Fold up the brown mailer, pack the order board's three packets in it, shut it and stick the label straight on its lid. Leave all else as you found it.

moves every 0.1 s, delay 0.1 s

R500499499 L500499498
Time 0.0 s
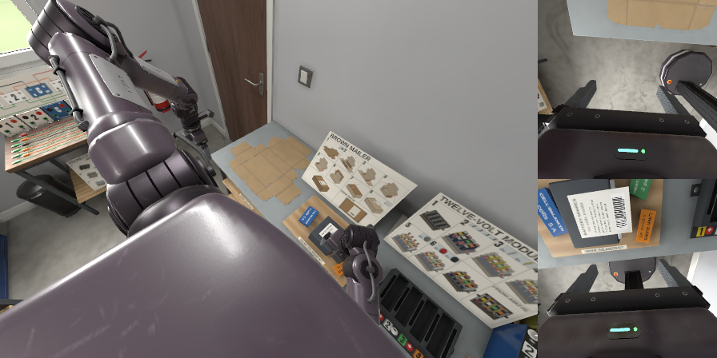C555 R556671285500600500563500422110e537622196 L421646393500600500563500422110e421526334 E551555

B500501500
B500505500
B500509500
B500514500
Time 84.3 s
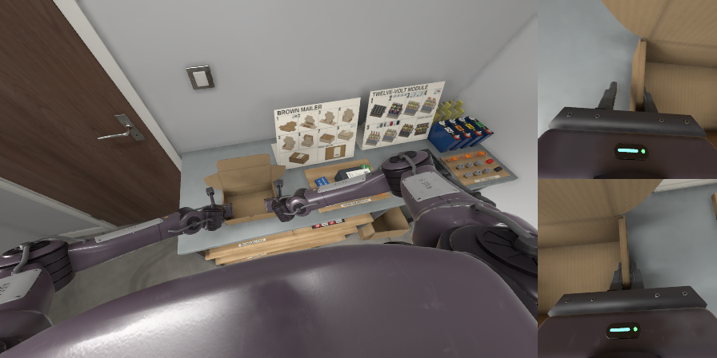C558 R503687341488581558598501519009e578584306 L445686329491584554598499518036e388590256 E488558

R508503502501501499500 L501504500
L502506500
L501508499e505502506
L500510499
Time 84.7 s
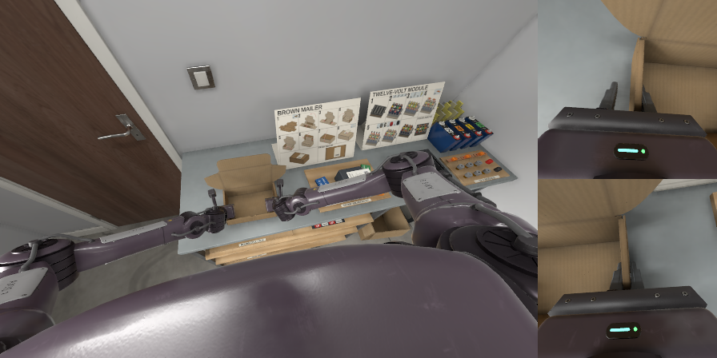C558 R504687341489581557598501518009e579584307 L446687330491582556598499518034e390590258 E488558

R505502501 L499512499
L499515499
L499516499
L498518499
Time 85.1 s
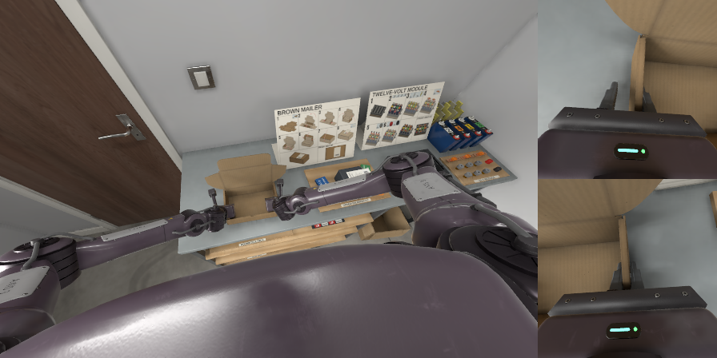C558 R504688342489581557598501518009e579585307 L446688331492583555598498517034e390591259 E488558

hold
hold
L497517499504499504500
hold
hold
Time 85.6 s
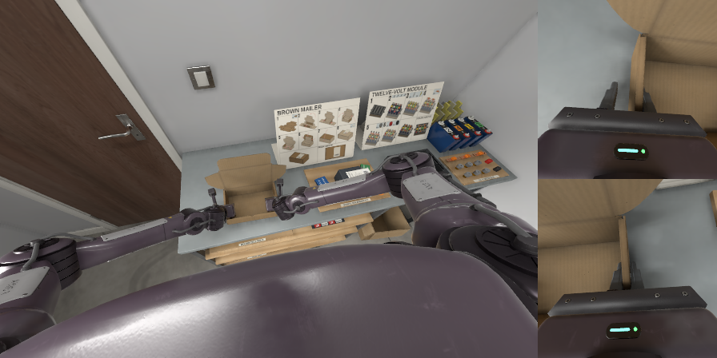C558 R504688342489582557598501518009e579585307 L446689331493584554598497517034e390591259 E488558

L497513499504499504496
L497510499504499504493
L498509500
hold
hold
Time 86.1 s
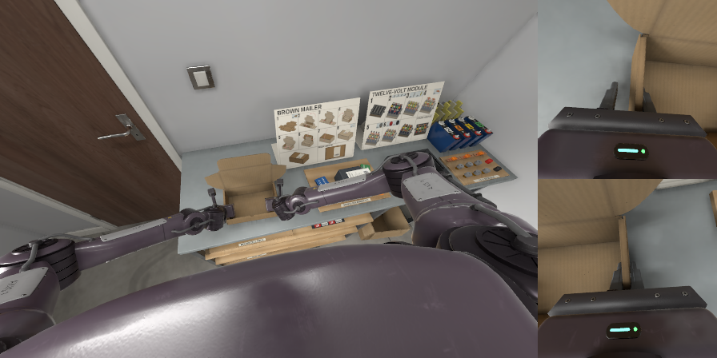C558 R504687342489582557598501518009e579585307 L446688330493584553598497517032e390591258 E488558

hold
hold
L497510500504498504493
hold
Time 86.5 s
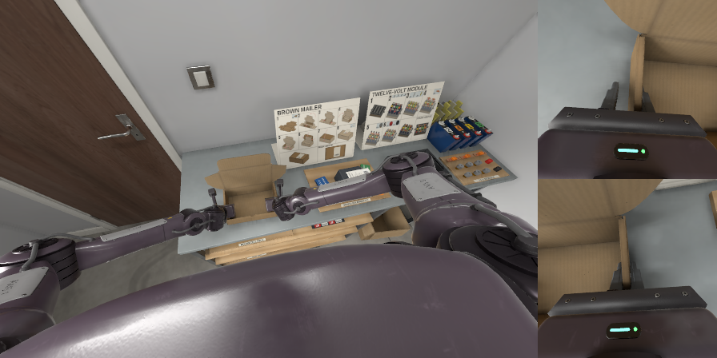C558 R504687342489581557598501518009e579585307 L447688330493584554599497516029e390591258 E488558

hold
hold
hold
L495510499504498504506
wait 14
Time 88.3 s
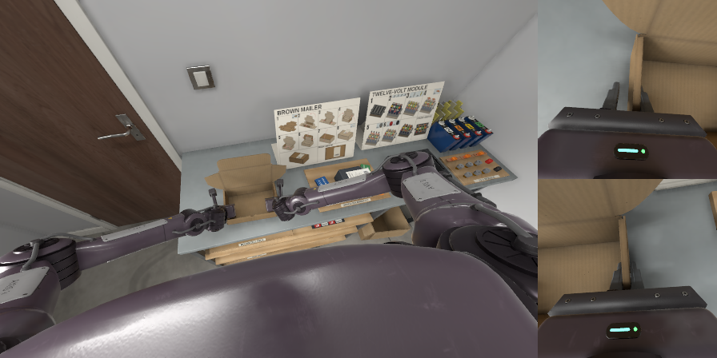C558 R504687341489581557598501518009e579585307 L447688330493584554599498517027e390591258 E488558

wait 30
L495510499503498503490
hold
hold
hold
L493511499504498504497
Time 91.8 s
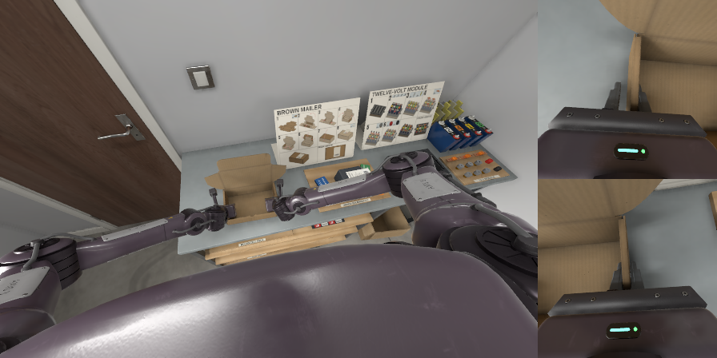C558 R503687341489581557598501518009e578585307 L447688330493584554599497517022e390591258 E488558

hold
hold
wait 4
L492504499
L491498499
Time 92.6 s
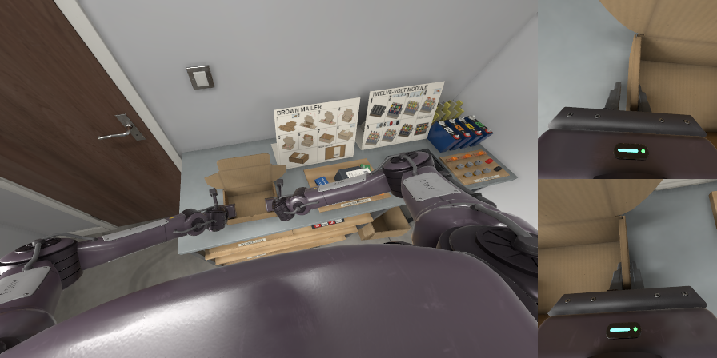C558 R504687341489581557598501518009e578585307 L447688330492584554598498517022e390591258 E488558

L491495499
L491494499504499502507
L492498499
L493503499
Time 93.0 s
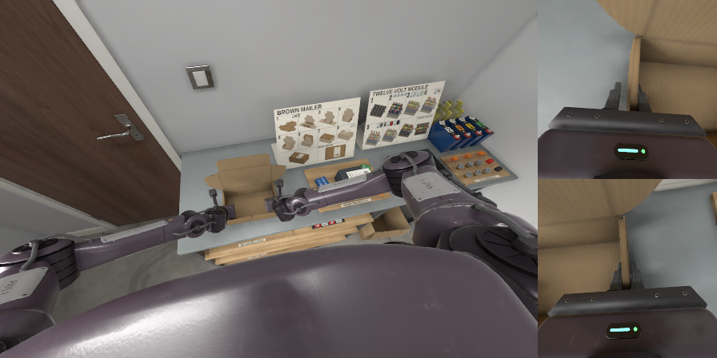C558 R503687341488581558598501519009e579584306 L447686329490582556598499518022e389590257 E488558

L493507499501500501500
L494510500e503500504
L494512499
L494515499
